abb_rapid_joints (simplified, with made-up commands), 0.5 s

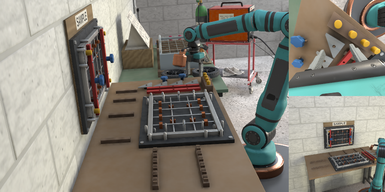R joints 34 -20 123 0 77 -84, 380 -212 73, 0 0 -100, -77 64 0, 77. Camera 380 1728 663, 14 -93 -34, -99 -12 -8
MoveAbsJ [33.6,-20.2,122.9,0.1,77.4,-84.2], v10, fine, tool0;
g_MoveTo 76.7;

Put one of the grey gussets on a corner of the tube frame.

MoveAbsJ [33.6,-19.6,126.0,0.1,73.7,-84.2], v30, fine, tool0;
